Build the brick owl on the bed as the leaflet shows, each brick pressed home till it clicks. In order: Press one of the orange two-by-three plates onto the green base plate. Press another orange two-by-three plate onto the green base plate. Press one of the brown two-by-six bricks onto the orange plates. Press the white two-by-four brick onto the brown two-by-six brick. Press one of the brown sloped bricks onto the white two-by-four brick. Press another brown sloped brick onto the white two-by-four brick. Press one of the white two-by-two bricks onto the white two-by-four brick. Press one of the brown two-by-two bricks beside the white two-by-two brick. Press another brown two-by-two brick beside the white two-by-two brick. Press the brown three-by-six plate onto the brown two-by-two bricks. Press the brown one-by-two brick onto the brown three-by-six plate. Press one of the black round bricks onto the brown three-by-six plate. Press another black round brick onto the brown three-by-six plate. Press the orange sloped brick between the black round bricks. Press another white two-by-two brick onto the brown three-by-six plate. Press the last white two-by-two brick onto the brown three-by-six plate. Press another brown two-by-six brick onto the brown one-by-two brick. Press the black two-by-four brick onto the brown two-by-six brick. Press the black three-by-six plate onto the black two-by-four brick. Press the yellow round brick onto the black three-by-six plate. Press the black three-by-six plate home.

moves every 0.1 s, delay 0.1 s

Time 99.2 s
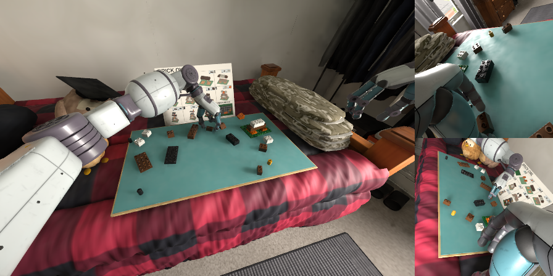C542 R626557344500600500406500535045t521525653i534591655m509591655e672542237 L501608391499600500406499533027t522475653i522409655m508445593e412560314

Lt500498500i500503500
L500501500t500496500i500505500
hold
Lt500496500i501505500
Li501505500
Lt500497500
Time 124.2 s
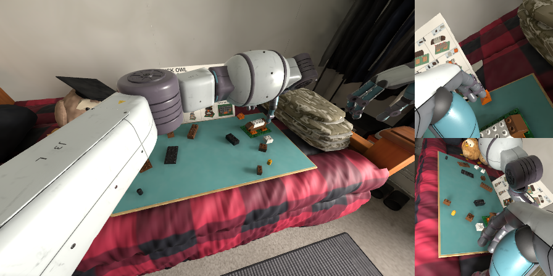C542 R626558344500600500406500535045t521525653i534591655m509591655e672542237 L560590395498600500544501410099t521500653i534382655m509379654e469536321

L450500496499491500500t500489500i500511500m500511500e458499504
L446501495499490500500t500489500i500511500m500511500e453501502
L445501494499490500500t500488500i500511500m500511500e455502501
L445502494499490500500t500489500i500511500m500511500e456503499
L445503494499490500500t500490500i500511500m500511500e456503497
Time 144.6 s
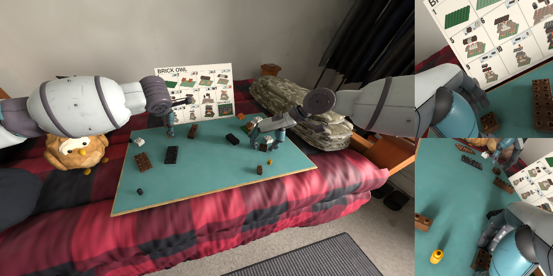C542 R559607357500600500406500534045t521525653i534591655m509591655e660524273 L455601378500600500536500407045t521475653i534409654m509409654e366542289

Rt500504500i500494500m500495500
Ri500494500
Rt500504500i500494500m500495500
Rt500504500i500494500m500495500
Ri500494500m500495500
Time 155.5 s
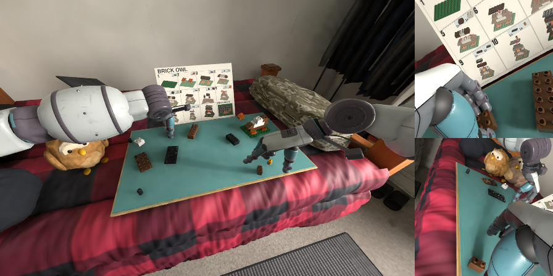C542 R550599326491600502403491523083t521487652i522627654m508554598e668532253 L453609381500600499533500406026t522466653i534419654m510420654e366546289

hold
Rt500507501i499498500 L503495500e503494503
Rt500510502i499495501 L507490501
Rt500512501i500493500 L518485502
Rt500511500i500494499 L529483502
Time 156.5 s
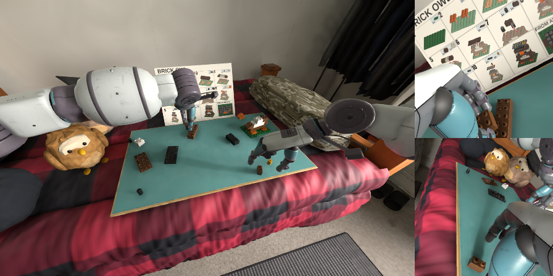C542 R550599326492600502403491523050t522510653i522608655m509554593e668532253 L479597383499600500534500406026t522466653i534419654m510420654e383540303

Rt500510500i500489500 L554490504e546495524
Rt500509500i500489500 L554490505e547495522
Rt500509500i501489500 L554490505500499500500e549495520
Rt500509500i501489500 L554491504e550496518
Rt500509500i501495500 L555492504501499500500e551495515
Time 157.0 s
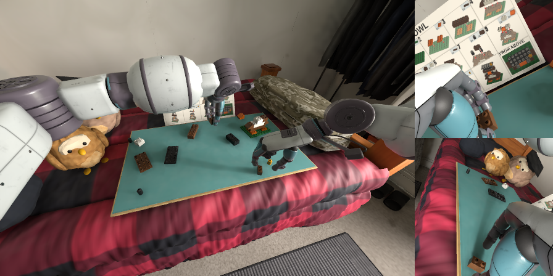C542 R550599326492600502403492523027t522525653i522590655m509554593e668532253 L508591385499600499536499407026t522466653i534419654m510420654e408537315

Rt500507500i501495500 L554494504e552496513
Rt500503500i500496500 L554493505501499500500e552496510
Rt500499500i500499500 L554495505e554497508
Rt500505499i500494499m500500498 L553495505e553497505
Rt500501500i500499500m499500500 L546497503500499501500e548498502
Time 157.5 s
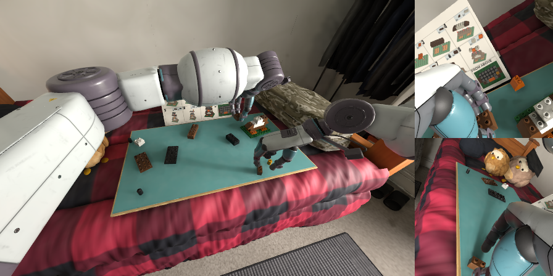C542 R550599326492600502403492523017t521532653i523584655m509554593e668532253 L538588388499600499537499407026t522466653i534419654m510420654e437535322

Rt500504499i500496499m499500500 L538498503e540499500
Rt501510498i502490498m500500497 L526501502501500500500e528500500
Rt500499500i500501500m500500501 L515502501
Rm500500501 L506501501
hold
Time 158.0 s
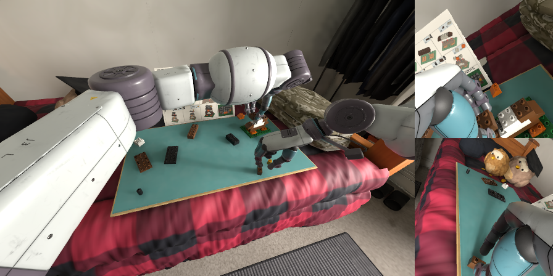C542 R550599326491600502403491523007t522538652i524578654m508554592e668532253 L553588389498600499538500408026t522466653i534419654m510420654e456535322

L500500500
hold
hold
L500502499500499500500
L501504498
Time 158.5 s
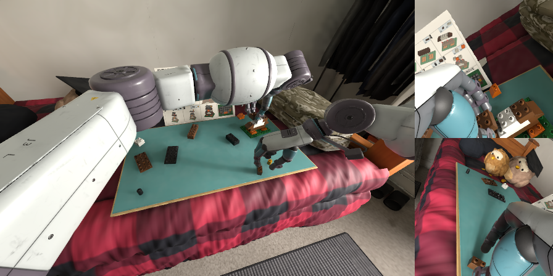C542 R550599326491600502403491523014t521534653i523582654m508554593e668532253 L553588389498600499538500408026t522466653i534419654m510420654e456535322

L501508499
L500510500
L500511500
L500510500
L501507500
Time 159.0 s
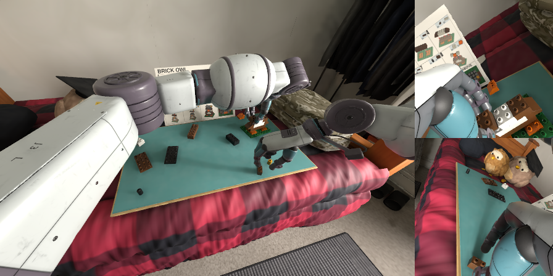C542 R550599326491600502403491523014t521534653i523582654m508554593e668532253 L554593388498600499539500408026t522466653i534419654m510420654e457537322

L502505501
L502504501
L501505500i499508498m498512495
hold
hold
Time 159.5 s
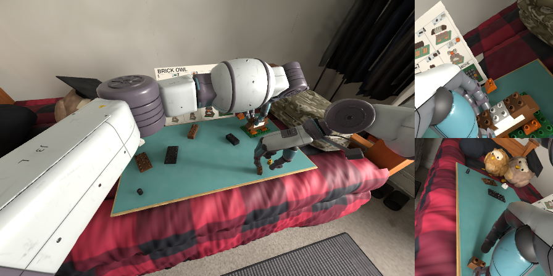C542 R550599326491600502403491523014t521534653i523582654m508554593e668532253 L554595389498600499539500408026t521466653i534419654m509420654e458539322

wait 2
L500503499
L500505499
L501508499
L501510499
L500511499e500502500
L500511499
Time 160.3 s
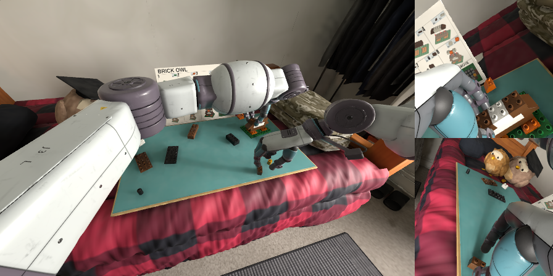C542 R550599326491600502403491523014t521534653i523582654m508554593e668532253 L554596389498600500539501408026t521466653i534419654m508420654e458540322

hold
Li499509498m500511497
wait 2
L500506500
L500502500t501485496i499507498m500508497
L501502500t500495499i500503499m500503499
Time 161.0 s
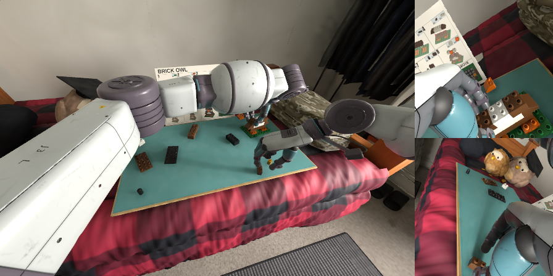C542 R550599326491600502403491523014t521534653i523582654m508554593e668532254 L554596389498600500539500408026t521465653i534419654m509419654e458539322

Lt500501500i500499500m500500499
L500502499m500499500
Li500499500
Lt500501500i500499500m500499500
Lt500503500i500497500m500497500
L500500500t500506500i500494500m500493500
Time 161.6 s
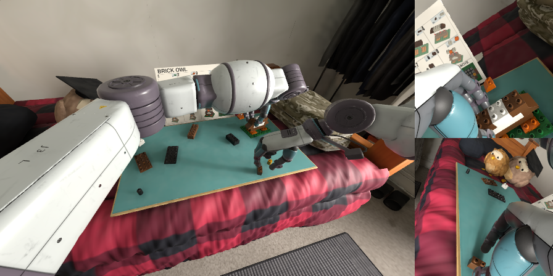C542 R550599326491600502403491523014t521534653i523582654m508554593e668532253 L554596388498600499539500408030t521467653i534416654m509417654e457540322

hold
Li500497500m500496500
hold
Lm500501500
hold
L500499500
L500497500
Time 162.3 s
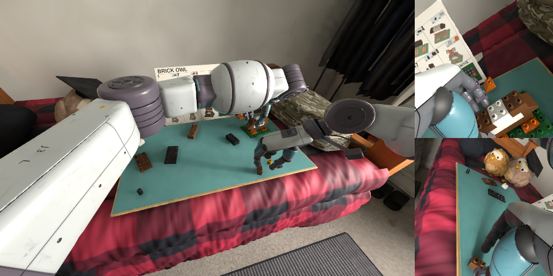C542 R550599326491600502403491523014t521534653i523582654m508554593e668532253 L554596388498600499539500408042t521473653i534411654m509411654e457540322

L500492500
L500487500
L500484500
L500483500e500489500
L496486498e495489500
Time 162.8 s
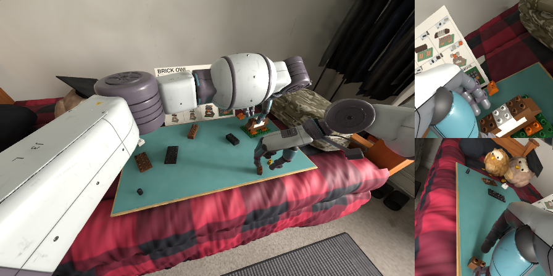C542 R550599326491600502403491523014t521534653i523582654m508554593e668532253 L554591388498600499539500408041t521473653i534411654m509411654e457537322

L491489496
L487493495
L485497495
L490500497
hold
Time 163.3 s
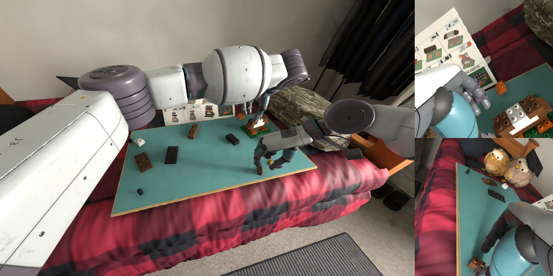C542 R550599326491600502403491523014t521534653i523582654m508554593e668532253 L549587386498600499539500408041t521473653i534411654m509411654e452534322

hold
hold
hold
Lt500504502i499494502m500504498
Lt500516503i496481503m498520484
Lt500529501i493473501m498532463
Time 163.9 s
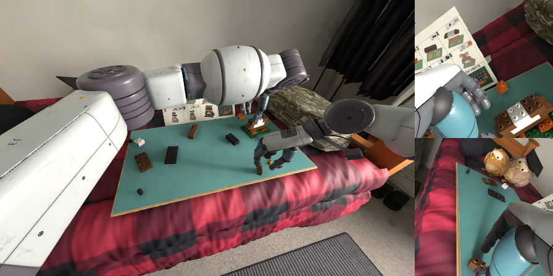C542 R550599326491600502403491523014t521534653i523582654m508554593e668532253 L548587386498600499539500408043t521474653i534409655m509412654e451534322

Lt501533498i491472498m500529452
Lt501526496i493478496m501513462
Li494487496m501503476
Lm501500489
Lm500500494
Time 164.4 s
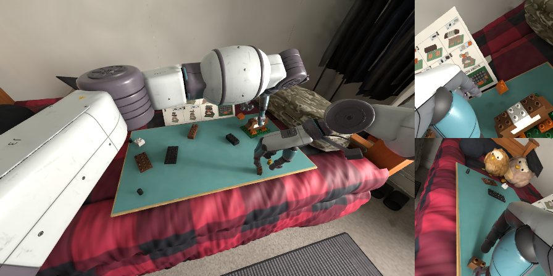C542 R550599326491600502403491523014t521534653i523582654m508554593e668532253 L548587386498600499539500408083t522512652i523372653m508446599e451534322

hold
hold
L495499497500502500500t500491501i500504500
L488499494500504499500t500487501i500507500
L476501490500507498500t500485502i500509500e463501499
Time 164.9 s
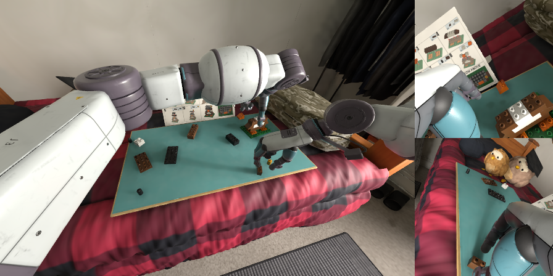C542 R550599326491600502403491523014t521534653i523582654m508554593e668532253 L547586385498600499537500407076t522509652i521380656m508446593e449534322

L465503486500511498500t500488501i500507499e447501496
L456504483500514498500t499489500i500507499e435504492
L451505480500516498500t500489499i500508499e429507487
L449507479500517498500t500490495i500509496e428509482
L449507479499517497500t501490489i501510490e427509476
